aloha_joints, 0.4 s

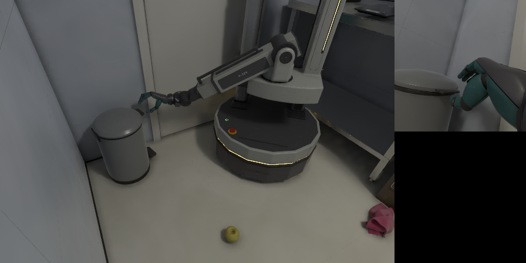R joints 78 58 73 -25 38 44, 275 -650 377, 59 -63 -50, -2 -64 77, 48, tips 15 16 121, 21 79 123, 4 79 123, -12 80 120, -28 81 106. Torso joints 179. Camera 1228 -55 1095, -74 -23 -64, -30 96 0
[1.359, 1.015, 0.073, -0.431, 0.665, 0.762, 0.51, 0.015, 0.016, 0.121, 0.021, 0.079, 0.123, 0.004, 0.079, 0.123, -0.012, 0.080, 0.120, -0.028, 0.081, 0.106, 0.179]

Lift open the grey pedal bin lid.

[1.360, 1.017, 0.073, -0.434, 0.664, 0.764, 0.52, 0.015, 0.016, 0.121, 0.021, 0.079, 0.123, 0.004, 0.080, 0.123, -0.012, 0.080, 0.120, -0.028, 0.081, 0.106, 0.162]
